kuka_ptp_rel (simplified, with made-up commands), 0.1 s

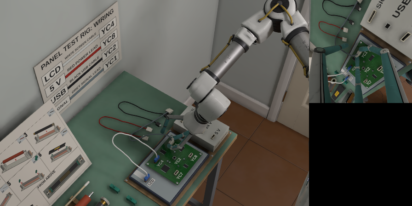R joints 108 46 -124 119 -118 55 93, 513 -141 52, 43 8 -90, -90 16 -42, 45, tips 0 -51 199, 12 -6 195, -22 -2 202. Torso joints 390. Base. Camera 142 731 1437, 29 -56 -78, -89 -46 0

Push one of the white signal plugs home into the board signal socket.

GRIP(29.2)
SET_index({index_x 1.1, index_y 1.6, index_z 0.6})
SET_middle({middle_x 0.9, middle_y -0.4, middle_z -0.8})
